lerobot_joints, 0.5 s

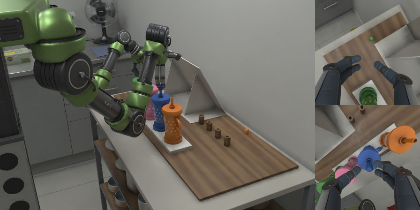R joints -34 37 109 18 -107 166, 517 114 1145, 1 2 -100, -51 -86 -2, 31, tips 0 -24 145, 12 23 146, -12 24 146. L joints 34 25 106 35 -96 118, 585 494 1042, 24 21 -95, 80 -60 7, 30, tips 0 24 146, 12 -24 146, -12 -23 146. Torso joints 637. Base. Camera -38 -1155 1698, 35 83 -43, 91 -40 -4
{"right_j1.pos": -34.0, "right_j2.pos": 37.2, "right_j3.pos": 109.4, "right_j4.pos": 17.6, "right_j5.pos": -107.2, "right_j6.pos": 165.8, "right_grip.pos": 24, "right_thumb_x.pos": 0.0, "right_thumb_y.pos": -24.3, "right_thumb_z.pos": 145.1, "right_index_x.pos": 11.5, "right_index_y.pos": 23.2, "right_index_z.pos": 146.3, "right_middle_x.pos": -11.5, "right_middle_y.pos": 23.5, "right_middle_z.pos": 146.3, "left_j1.pos": 34.2, "left_j2.pos": 24.8, "left_j3.pos": 106.5, "left_j4.pos": 35.3, "left_j5.pos": -96.4, "left_j6.pos": 118.2, "left_grip.pos": 24, "left_thumb_x.pos": 0.0, "left_thumb_y.pos": 23.7, "left_thumb_z.pos": 145.6, "left_index_x.pos": 11.5, "left_index_y.pos": -23.5, "left_index_z.pos": 146.3, "left_middle_x.pos": -11.5, "left_middle_y.pos": -23.3, "left_middle_z.pos": 146.4, "t1.pos": 636.6, "forward.pos": 0.0, "left.pos": 0.0, "turn_left.pos": 0.0}

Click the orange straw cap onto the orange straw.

{"right_j1.pos": -24.0, "right_j2.pos": 41.2, "right_j3.pos": 100.6, "right_j4.pos": 19.0, "right_j5.pos": -103.5, "right_j6.pos": 155.7, "right_grip.pos": 28, "right_thumb_x.pos": 0.0, "right_thumb_y.pos": -26.8, "right_thumb_z.pos": 145.1, "right_index_x.pos": 11.5, "right_index_y.pos": 25.9, "right_index_z.pos": 146.3, "right_middle_x.pos": -11.5, "right_middle_y.pos": 25.7, "right_middle_z.pos": 146.2, "left_j1.pos": 34.2, "left_j2.pos": 24.8, "left_j3.pos": 106.5, "left_j4.pos": 35.3, "left_j5.pos": -96.4, "left_j6.pos": 118.2, "left_grip.pos": 24, "left_thumb_x.pos": 0.0, "left_thumb_y.pos": 23.6, "left_thumb_z.pos": 145.4, "left_index_x.pos": 11.5, "left_index_y.pos": -23.6, "left_index_z.pos": 146.3, "left_middle_x.pos": -11.5, "left_middle_y.pos": -23.7, "left_middle_z.pos": 146.4, "t1.pos": 636.6, "forward.pos": 0.0, "left.pos": 0.0, "turn_left.pos": 0.0}
